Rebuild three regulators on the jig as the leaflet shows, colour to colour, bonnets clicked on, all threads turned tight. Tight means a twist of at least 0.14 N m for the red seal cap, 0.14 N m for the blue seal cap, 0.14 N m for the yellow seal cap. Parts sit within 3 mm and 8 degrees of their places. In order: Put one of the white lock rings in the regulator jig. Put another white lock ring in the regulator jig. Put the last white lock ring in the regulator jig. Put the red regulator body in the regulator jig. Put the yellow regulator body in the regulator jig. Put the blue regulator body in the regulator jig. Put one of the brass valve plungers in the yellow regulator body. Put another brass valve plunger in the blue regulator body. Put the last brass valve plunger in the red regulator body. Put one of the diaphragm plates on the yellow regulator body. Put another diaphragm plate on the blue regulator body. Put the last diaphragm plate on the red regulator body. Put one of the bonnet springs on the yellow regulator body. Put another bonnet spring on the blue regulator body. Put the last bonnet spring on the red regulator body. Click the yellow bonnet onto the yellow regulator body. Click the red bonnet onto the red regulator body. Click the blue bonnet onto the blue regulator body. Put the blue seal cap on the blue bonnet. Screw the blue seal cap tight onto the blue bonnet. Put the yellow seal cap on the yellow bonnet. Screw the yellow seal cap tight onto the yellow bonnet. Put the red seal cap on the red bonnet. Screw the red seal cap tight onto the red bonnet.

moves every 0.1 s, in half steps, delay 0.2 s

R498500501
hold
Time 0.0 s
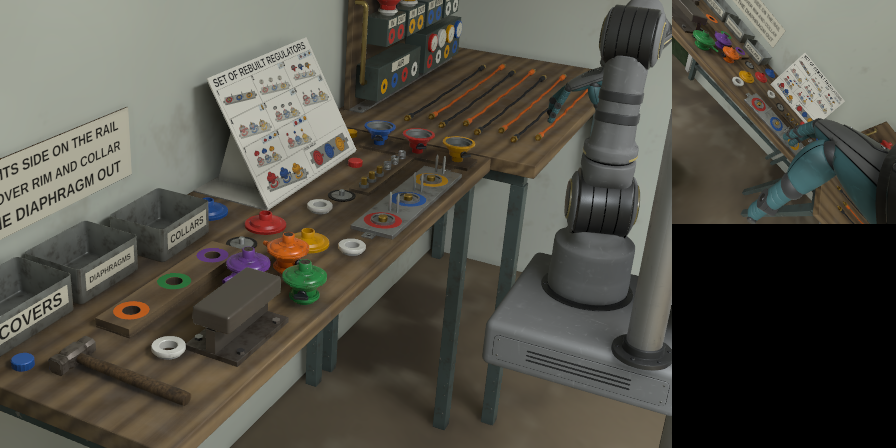C525 R622647690500600500411500545081t513490603i520589604m505590605e616585611

Ri501500500
Rm501500500
Ri502500500m502500500
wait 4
R496498501i500499500
R483496497t500506501i500493501m500494500
R465494496500502500500t500510501i500492501m500489500
R436494490500504500500t500508501i500493501m500495500
R412496485500506500500t500505500i500496500m500495500
R390500479500508500500t500506501i500497500m500497500
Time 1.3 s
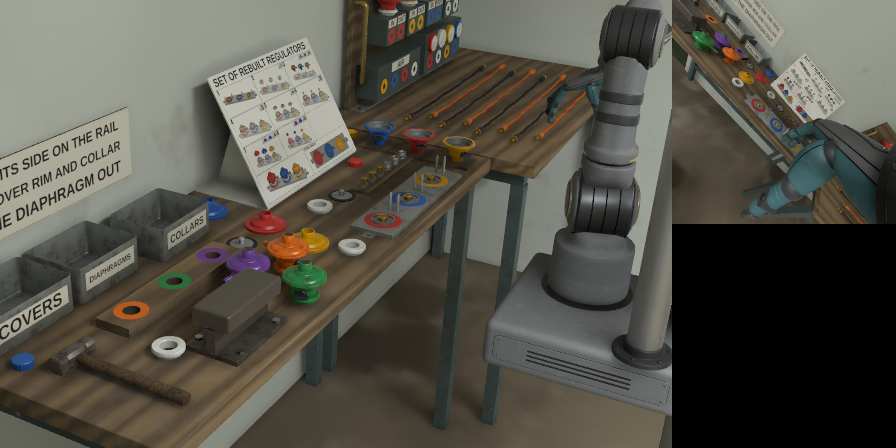C525 R619646689500600500411500546073t513497605i520582605m505582605e615585608

R378502476500508500500t501524500i499488501m500488500
R371504471500510500500t500505500i500498500m500498500
R373504467500510500500t500495499i500502500m500501500
R374504461500510500500i501506499
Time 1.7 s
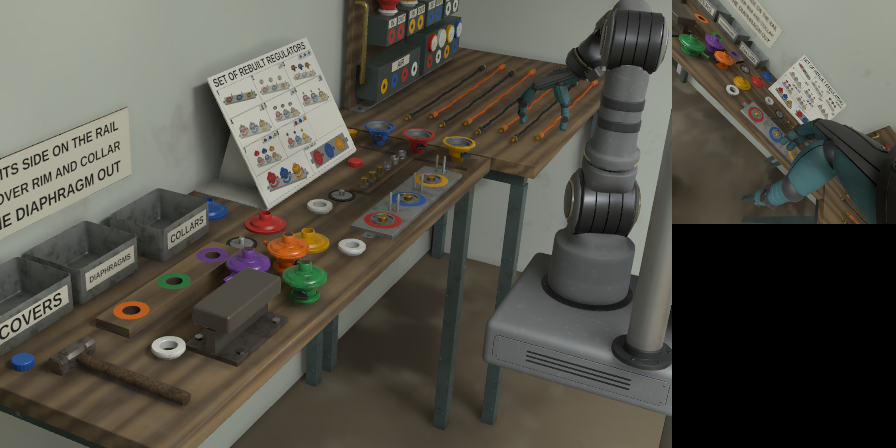C525 R600646686500600500413500550051t513511606i519574606m505575605e613585598

R376504460500510500500
R375504455501512502500
R377506451500512503500t500498500e491508464
R379506447500512503500e488508467
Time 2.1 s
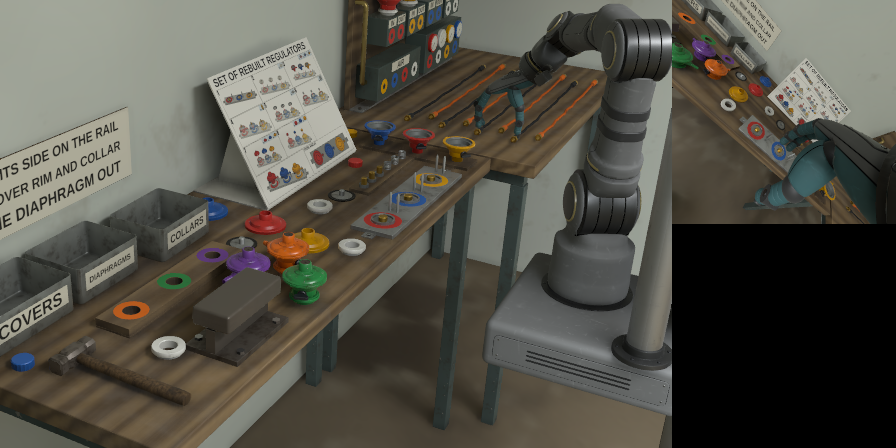C525 R578647679501600500417501556064t513501605i520578605m505578605e612586590

R382506445498512501500
R384504441500514500500
R385504436500514500500
R387504432501514502500
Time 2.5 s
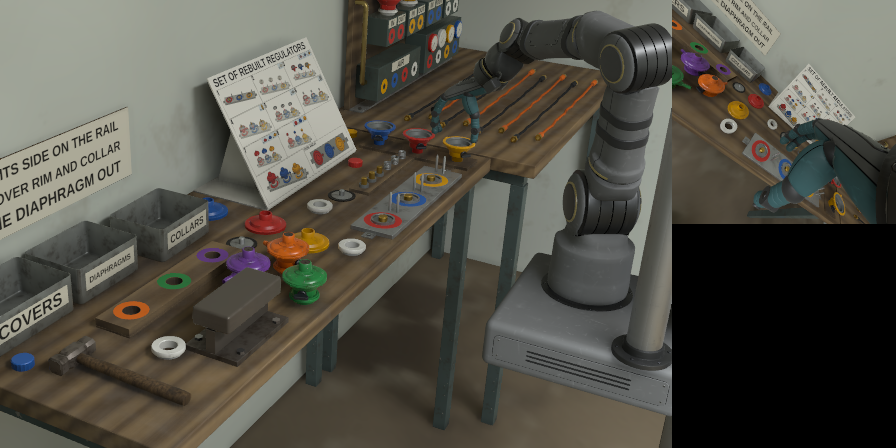C525 R556648669501600500421501562066t513500605i520579605m505578605e610588585

R391506429500514503500
R393506425500514503500e468512477
R396504423498514501500e460514472
R398504416498514501500e453520467
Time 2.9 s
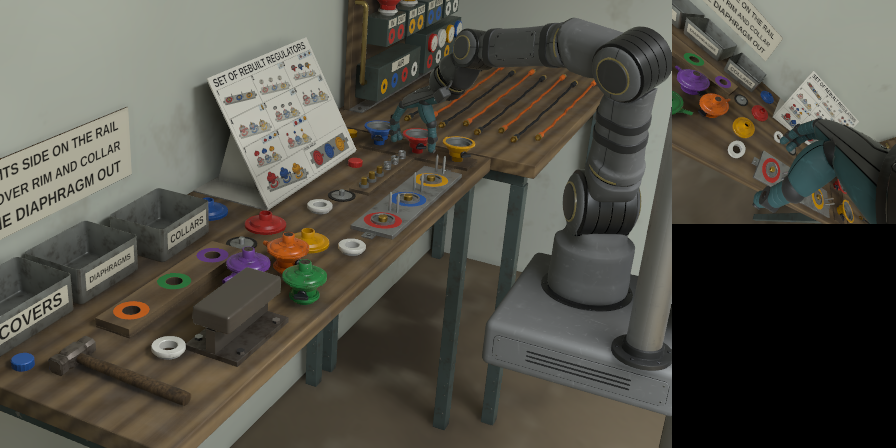C525 R536649657500600500427500568066t513500605i520579605m505578605e606589581

R401504414498512501500e453524463
R404506410498512501500
R407506407500512500500
R410506405500512500500
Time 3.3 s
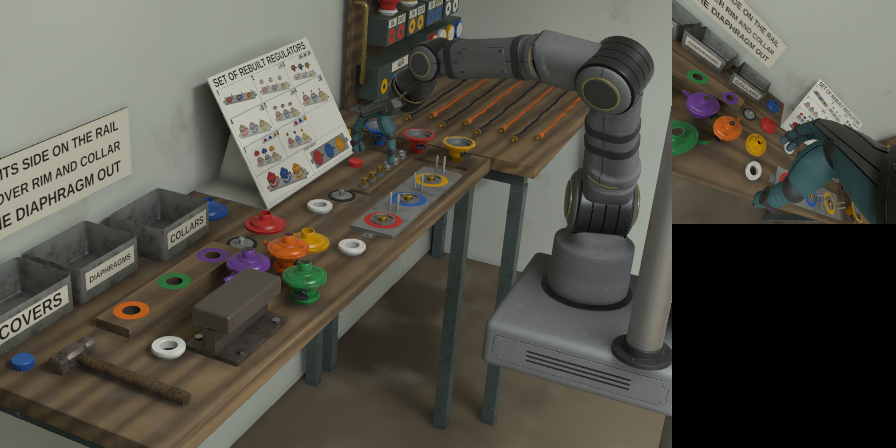C525 R516650640500600500434500575066t513500605i520579605m505578605e597593575

R415506401498512501500
R419506401498512501500
R422506398498510501500
R424506394500510500500
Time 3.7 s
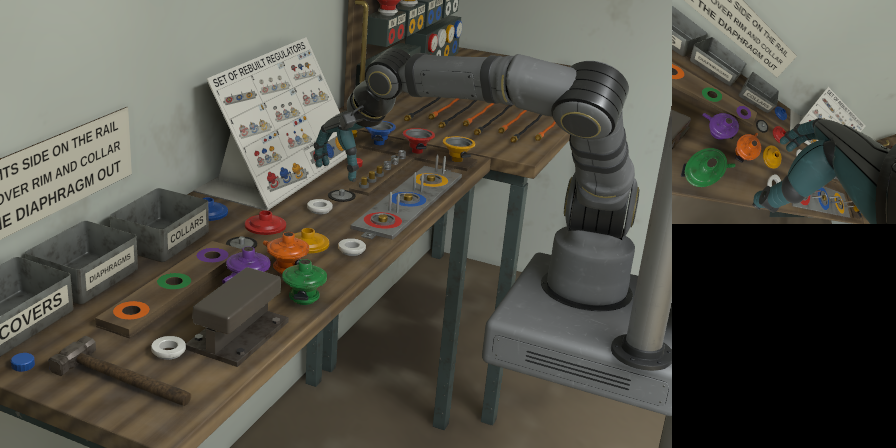C525 R503651625500600500439500579066t513500605i520579605m505578605e588601567

R426506393500508500500
R432506394500508500500
R439508401498508501500
R453510416
